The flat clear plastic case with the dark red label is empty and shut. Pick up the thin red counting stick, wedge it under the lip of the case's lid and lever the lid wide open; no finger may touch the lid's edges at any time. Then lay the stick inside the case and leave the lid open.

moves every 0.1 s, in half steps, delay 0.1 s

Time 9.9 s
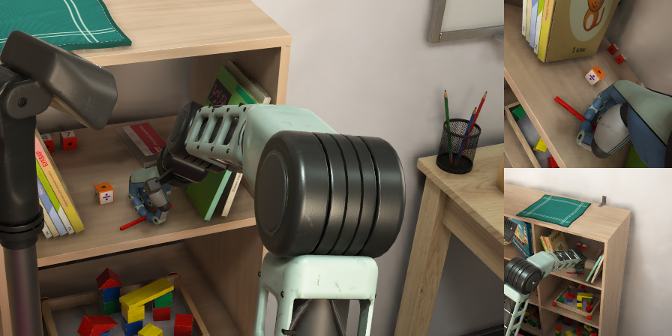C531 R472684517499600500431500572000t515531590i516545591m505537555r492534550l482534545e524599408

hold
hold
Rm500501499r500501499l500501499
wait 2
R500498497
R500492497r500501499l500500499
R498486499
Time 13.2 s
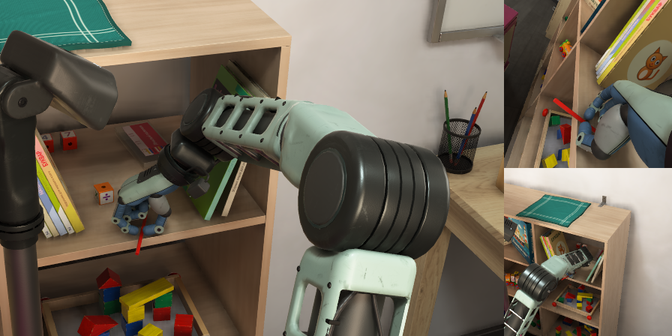C531 R471683505500600500400500504001t514529590i516548591m505538553r492535547l482535543e536604416

Rm500499506r500499503l500499503
Rm500499506r500499506l501498505
Rm500500505l500499503
Rm500500504
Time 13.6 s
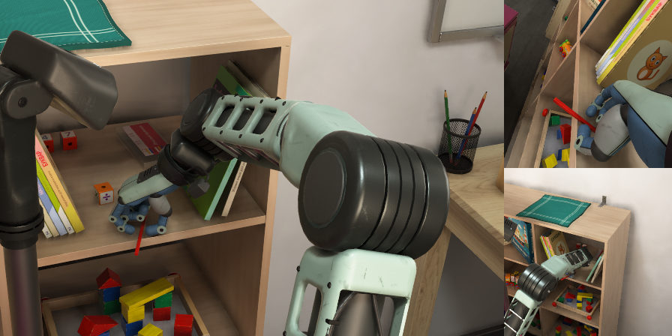C531 R471683505500600500400500504006t514526590i515553591m505536559r492534552l482533546e536604416

Rr500500502l500500501
Rr500500502l501500503
hold
hold
hold
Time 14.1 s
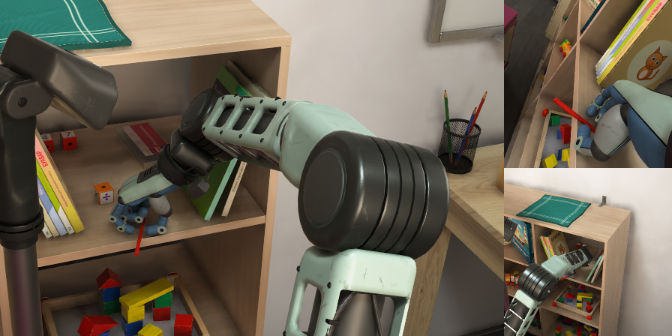C531 R471683505500600500400500504007t514525590i515554591m505536562r492534555l482533549e536604416

R498488499
R500476497t500495500i499505500
R500472493499504504500t500492501i499507500
R502474491501508508500
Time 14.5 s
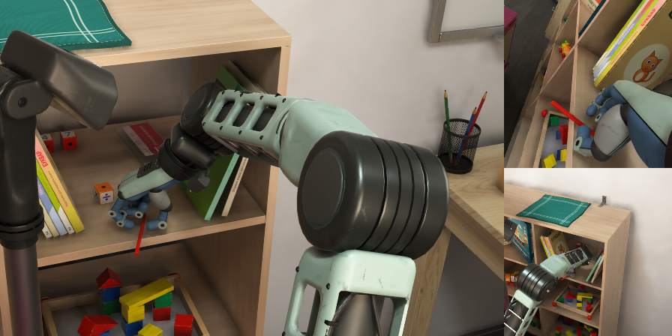C531 R471680505500600500400500505010t514523590i515556591m505536562r492534555l482533550e536604415

R502478487501510508500t499496500
R503480482501510508500
R502488487
hold
